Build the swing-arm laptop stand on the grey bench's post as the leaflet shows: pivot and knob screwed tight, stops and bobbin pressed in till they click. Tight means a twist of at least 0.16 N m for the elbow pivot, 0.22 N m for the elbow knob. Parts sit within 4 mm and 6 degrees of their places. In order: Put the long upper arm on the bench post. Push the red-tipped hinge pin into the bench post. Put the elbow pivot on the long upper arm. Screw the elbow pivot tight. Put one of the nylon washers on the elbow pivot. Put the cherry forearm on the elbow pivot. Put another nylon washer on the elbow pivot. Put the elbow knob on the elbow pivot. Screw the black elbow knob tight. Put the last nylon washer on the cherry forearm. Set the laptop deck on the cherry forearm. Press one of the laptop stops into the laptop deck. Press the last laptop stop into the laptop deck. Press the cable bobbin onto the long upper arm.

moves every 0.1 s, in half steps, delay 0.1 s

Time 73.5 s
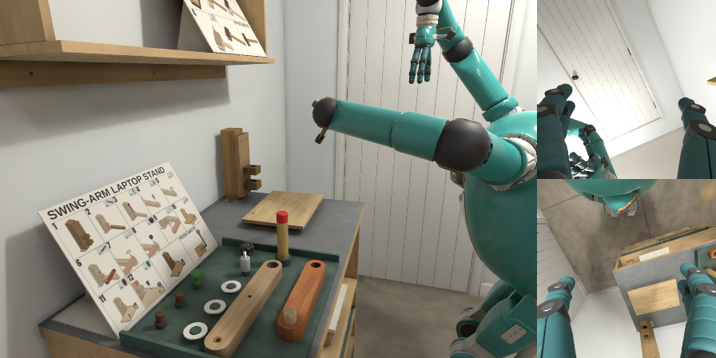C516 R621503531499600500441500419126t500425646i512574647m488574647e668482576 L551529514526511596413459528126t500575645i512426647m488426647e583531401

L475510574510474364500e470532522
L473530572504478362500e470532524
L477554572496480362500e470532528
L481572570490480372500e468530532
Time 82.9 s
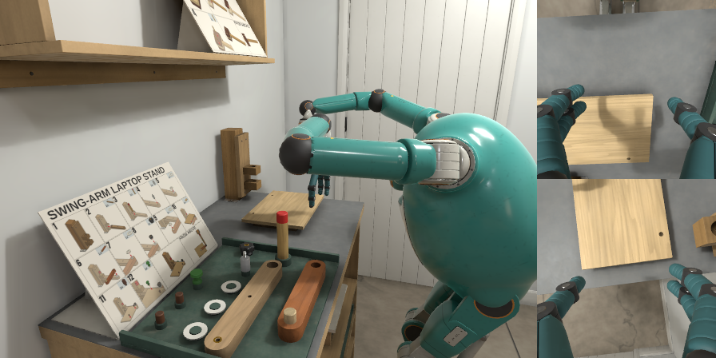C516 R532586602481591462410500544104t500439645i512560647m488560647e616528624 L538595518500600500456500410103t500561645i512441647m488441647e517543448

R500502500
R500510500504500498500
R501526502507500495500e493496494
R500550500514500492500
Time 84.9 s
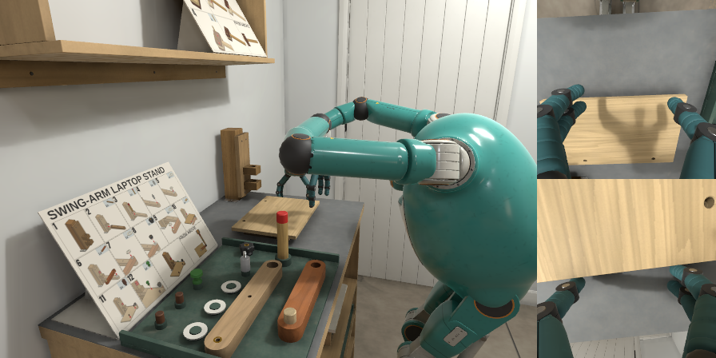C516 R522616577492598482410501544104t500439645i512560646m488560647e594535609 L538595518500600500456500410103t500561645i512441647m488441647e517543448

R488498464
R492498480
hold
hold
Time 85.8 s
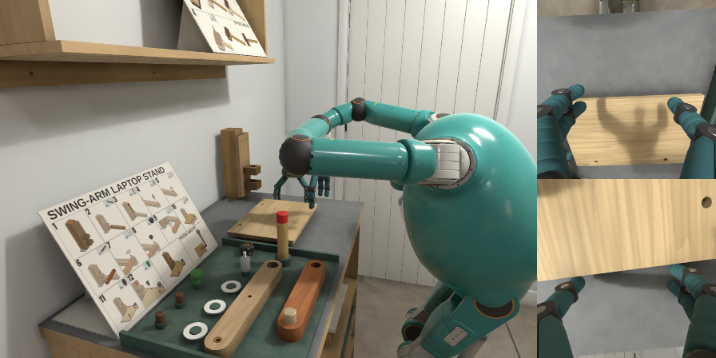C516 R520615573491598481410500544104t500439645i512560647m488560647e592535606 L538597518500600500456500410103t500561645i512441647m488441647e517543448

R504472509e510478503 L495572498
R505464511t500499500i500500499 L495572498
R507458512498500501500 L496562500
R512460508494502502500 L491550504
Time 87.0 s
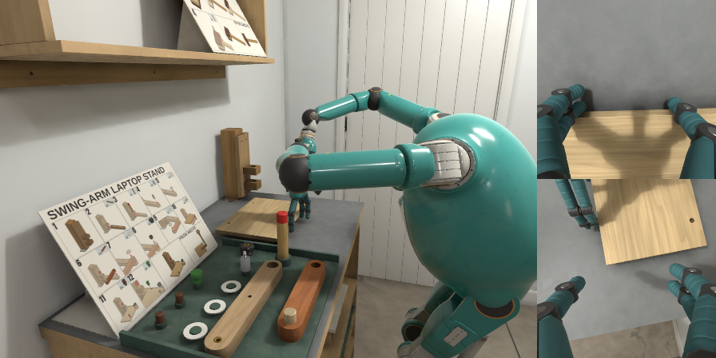C516 R530590576475587458414500551104t500439645i512560647m488560647e615526622 L519618524501600500456500410104t500561645i512441647m488440647e516555451

R525466503481508512500 L437500526
R524466501481506512500 L439500525
R524466501481506512500 L438500523
R522468502483506511500 L438500523
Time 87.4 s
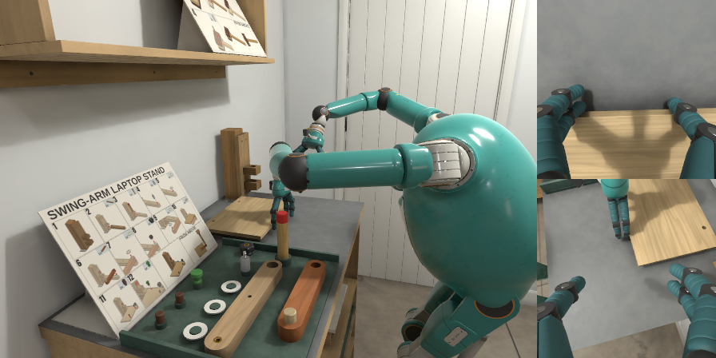C516 R535583576466579449417500556104t500439645i512560647m488560647e624527627 L507618529500600500456500410104t500561645i512441647m488440647e516555455

R518472501485504510500 L440500522m500499500
R513480501488502507500 L454500519
R509488501493502503500 L468500513
R504494498496502502500 L483500507
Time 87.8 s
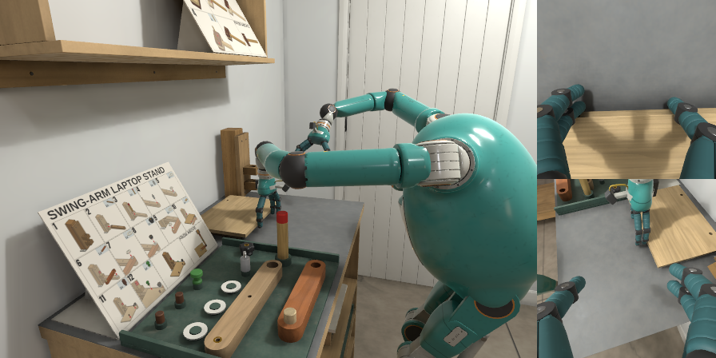C516 R539578576459571443419500558104t500439645i512560647m488560647e634528630 L495618533500600500456500410104t500561645i512441647m488440647e517556463

L494500502498500501500t500501500
hold
hold
R500502494t500504500i500496500m500496500 L502488499m500501500
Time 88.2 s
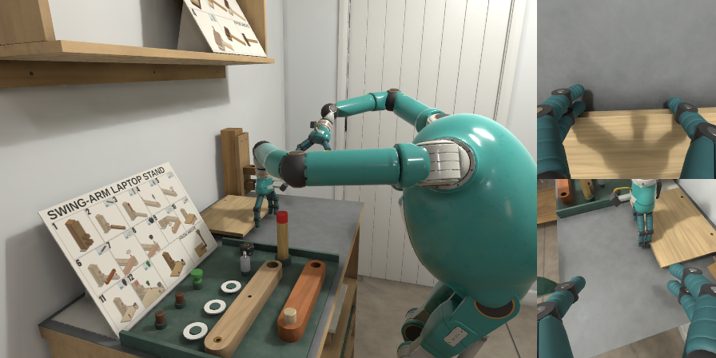C516 R539577576458570443419500559104t500439645i512560647m488560647e634528630 L494618534500600500456500410104t500561645i512441647m488440647e517556464

R498502486499500503500t500512500i500488500m500488500 L507472497e499478492
R499500472498502505500i500488500m500488500 L514454492
R501500461498506505500t500508500i500488500m500488500 L517440482500498500500t500495500i500504500m500504500
R500500446496508506500t500504500i500488500m500488500e493482494 L511438459504486498500t500488500i500512500m500512500
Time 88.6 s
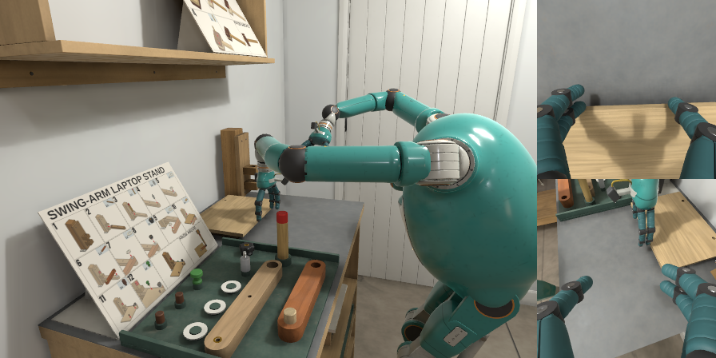C516 R539578570455569443420499560080t500450645i512548647m488548646e634528630 L496609532500600500457500410102t500561645i512441647m488441647e517551461

R497500434496508506500t500504500i500488500m500488500 L504436436506474498500t500488500m500512500
R497500428497508508500t500506500i500495500m500495500 L501438418505468496500i500512500m500512500
R498500425495510509500t500508500i500495500m500496500 L501436411507466495500t500495500i500505500m500505500
R500500426493510509500t500509500 L500436409506466493500t500496500i500505500m500505500
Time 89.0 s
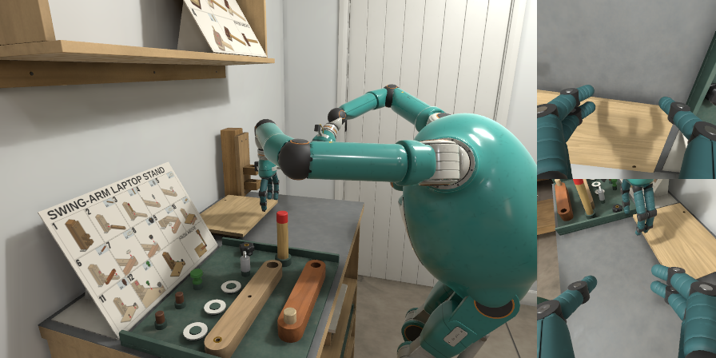C516 R538577557449565443424497565066t500455645i512539647m488538647e631524628 L497596518501600504475504403078t500549645i512454647m488454647e516546448

R499500429494508507500t500502500i500495500m500495500e465438460 L500440414506468493500t500494500i500504500m500505500e519464414
R499500444495506504500t500510499i500489499m500489499e466430453 L499456434504474494500t500501500m500504500
R500500463497504503500t500503500i500498500m500498500e479446463 L499468455503482497500t500490500i500512499m500512499
R504504472496504502500t500501500i500503500m500503500e484492487 L500478468501488497500t500497500i500501500m500501500
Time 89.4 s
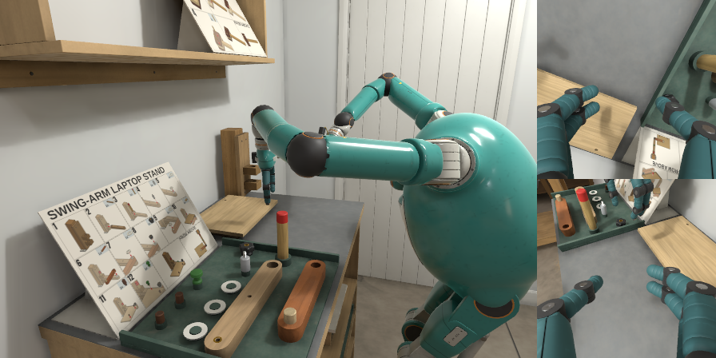C516 R538577543443560444428496569050t500464645i512531646m488531646e623512620 L498585502503600509497509400070t500546646i512458647m488459647e520539429

R501500476497504503500e489526509 L499476470501488497500t500489499i500507499m500506499
R498498475497504503500e487540516 L501476470501488497500t500501500i500496500m500496500
R498498462497506503500 L501464454503482497500
R497502441496508506500 L503448432504472494500
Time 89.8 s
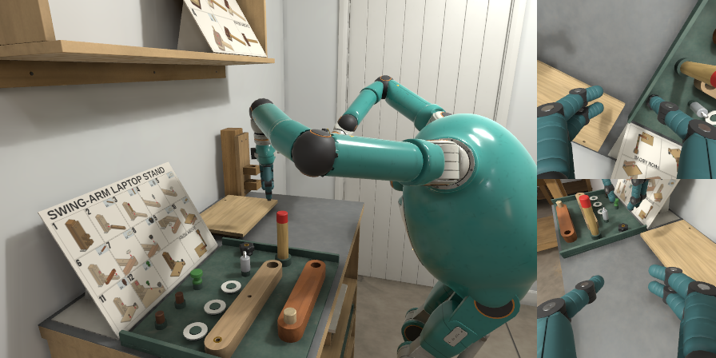C516 R538577536440557444430496571055t500463645i512535646m488536646e619518621 L498578493504599511509511401062t500540646i512461646m488461646e524536420

R497500428493508509500 L506434420503466492500t500502500
R498498425492508507500 L510428418503466492500
R498498425492510507500 L509438415505464491500
R498500425493510509500e432580469 L500460405506460489500
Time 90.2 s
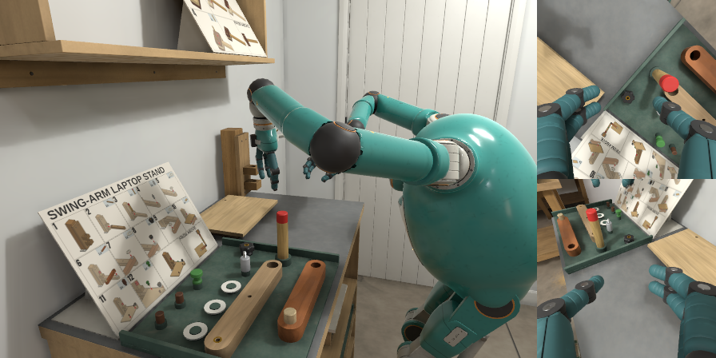C516 R537577522434552446434496575056t500463645i512536646m488536646e609530620 L500565477506599515532513406065t500542646i512460646m488460646e530531410

R498500425490508508500e432594461 L489494399504460488500
R499500423490508508500e434598449 L477524399504464488500
R499502423492510507500e436602438 L471542402504466490500
R499498423492510507500e442598426 L470544400503466490500
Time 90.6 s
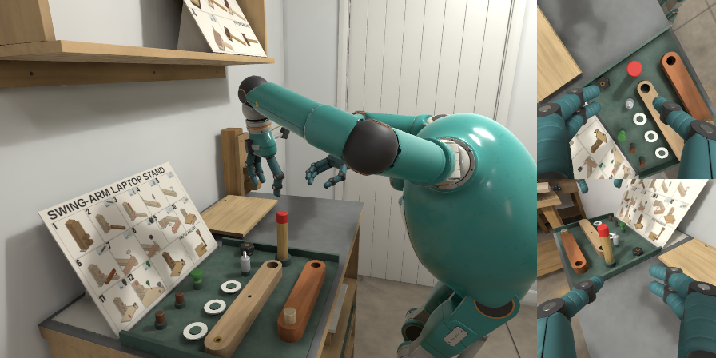C516 R537577505427544447440497580056t500463645i512536646m488536646e594548611 L497565456509597521558512420065t500542646i512460646m488460646e542529396

R498502425492508507500e452598418 L471546402502466488500
R496502426493508509500e462598412 L470546404504466488500
R489508429492508507500e474594409 L472546404504466488500
R477516432493506505500e486590413 L472546404502468488500
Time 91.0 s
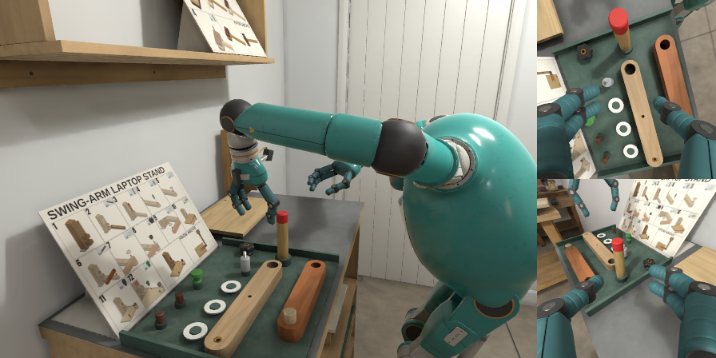C516 R536577489422537450445499584056t500463645i512536646m488536646e583569594 L491575434511596527578508438065t500542646i512460646m488460646e550528389

R466522443495504504500e499580423 L472550405502468488500
R458530455e503554443 L473558412501466487500
R458530465e501524465 L479568431500472489500
R462528475e499510477 L488582460500486496500
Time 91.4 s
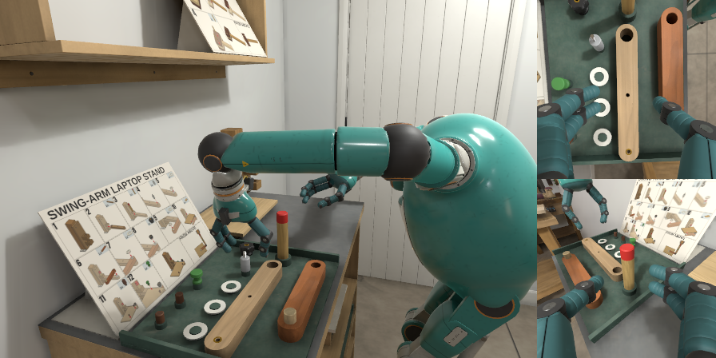C516 R526583477420535451448500585056t500463645i512536646m488536646e582586576 L484589413513594532592500461065t500542646i512460646m488460646e550531388

R474520483e498506486 L495574483
R484514492e498504490 L498552494
R491506495e498502494 L500528500
Re499500498 L501510502
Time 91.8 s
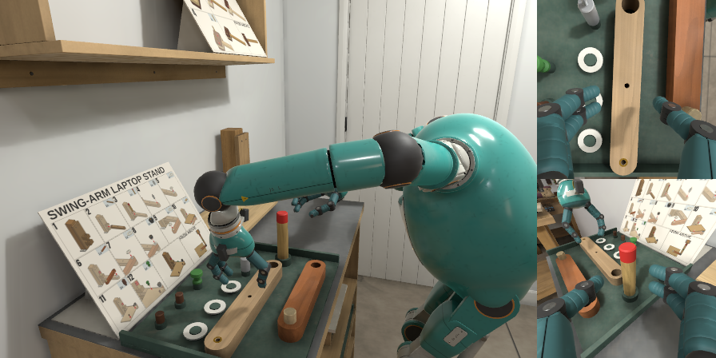C516 R522587474420534451448500585056t500463645i512536646m488536646e581587573 L484601410512594532593500463065t500542646i512460646m488460646e549533388

hold
hold
hold
R490500497t500505500i500495500m500495500 L500508500t500498500i500502500m500502500
R481502490 L500520500t500492499i500506500m500506500
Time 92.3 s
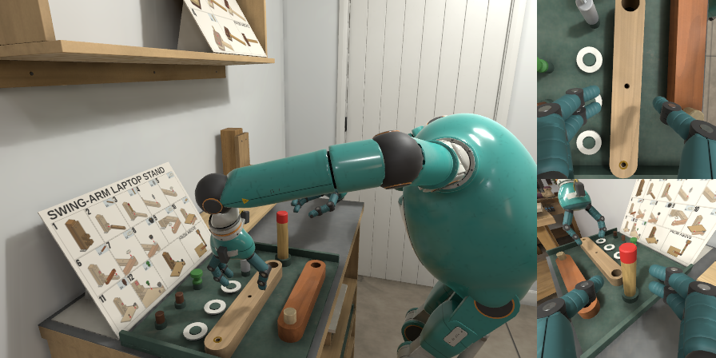C516 R522587474420534451448500585055t500463645i512535646m488536646e581587573 L484601410512594532593501463065t500542646i512460646m488460646e549533388

R467504483t500505500i500495500m500495500 L501536502t500497500i500503500m500503500
R456506477i500498500m500498500e489488474 L503546503499500498500t500491499i500507500m500507500
R455508475t500510498i500492499m500492499e491488471 L505548507t500502500i500499500m500499500
R461512477t500503500i500498500m500498500e493494473 L505546511
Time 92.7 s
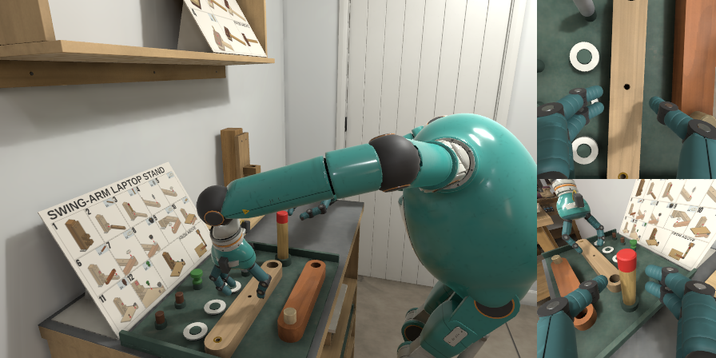C516 R514587470420534451448500585045t500469645i512530646m488531646e579585567 L484609411513594532593500463052t500534645i512465646m488465646e547535389

R470512484t500509498i500493499m500493499e495498478 L505534511
R482508488t500497501i500502501m500502501e497498486 L503522507
R491502493t500496501e499498492 L502510504
Re499500498
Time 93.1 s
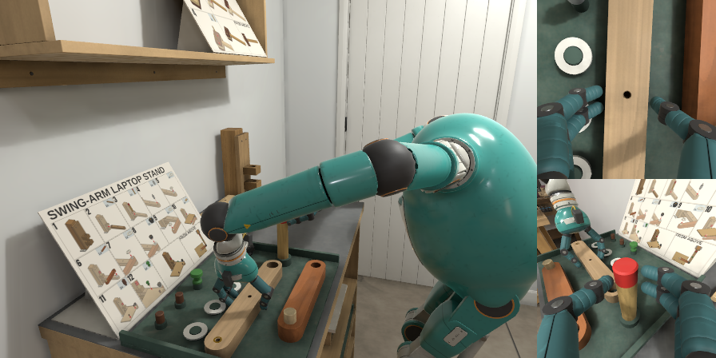C516 R508590467420534451448500585033t500475644i512526646m488526646e579585564 L485615413513594532593500463059t500538645i512463646m488463646e547536389

hold
Rt500504500i500495500m500495500 Lt500496500i500504500m500504500
Rt500512500i500487500m500487500 Lt500489500i500512500m500511500
Rt500509500i500491500m500491500 Lt500493500i500506500m500506500
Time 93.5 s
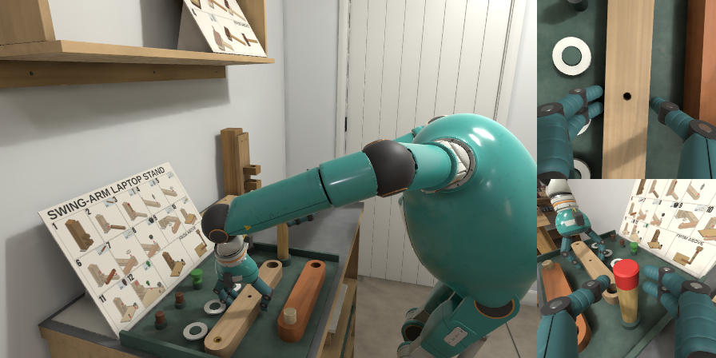C516 R508590466420534451448500585032t500475646i512524647m488524647e579585564 L485616413513594532593500463051t500535645i512466646m488467646e547536389

Rt500508498i500493498m500493498 Lt500498500i500502500m500502500
Rt500517493i500487495m500488495 Lt500492498i500506499m500506499
Rt500525488i500480492m500481492 Lt500480494i500516496m500515496
Rt500526487i500479491m500480492 Lt500470489i500524493m500524493
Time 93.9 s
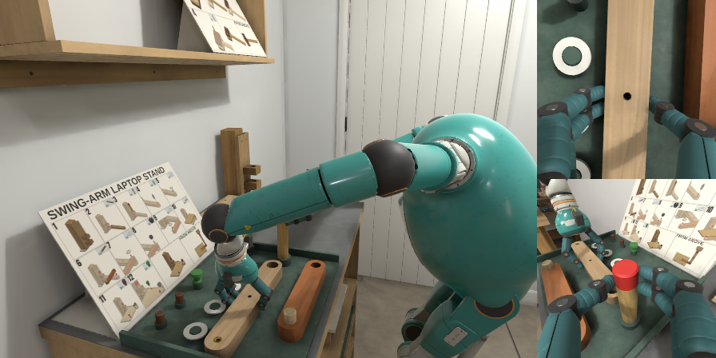C516 R508590466420534451448500585023t500480645i512520647m488520646e579585564 L485616413513594532593500463045t500531645i512469646m488469646e547536389

Rt500526487i500478490m500479491
Ri500477490 Lt500470489i500524493m500524493
hold
R500500500
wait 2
R500492500 L500490500
R500482500 L500478500
